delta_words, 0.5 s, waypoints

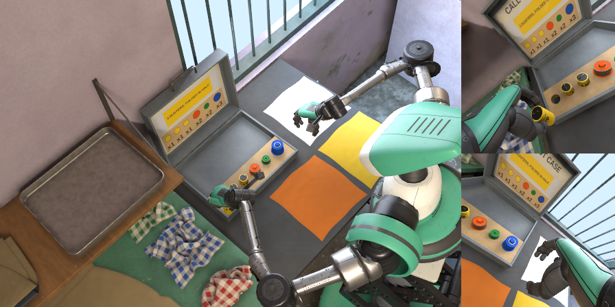R 119 1590 1140, 1 100 0, -71 1 71, 52, tips 15 13 124, 24 80 125, 6 80 125, -10 40 66, -21 39 59. L -172 1631 869, 0 100 0, 75 0 -66, 24, tips 15 -25 124, 24 -65 126, 6 -64 125, -10 -43 56, -22 -42 51. Base. Camera 1751, -8 83 55, 100 10 0

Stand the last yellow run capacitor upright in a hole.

R down 1 tipaway 0 close 1i500500500m500499500r500500499l500500499 L left 21 down 5 away 61 cw 4 close 14t502485496i499508498m501505498r500500500l501501501 B500500500
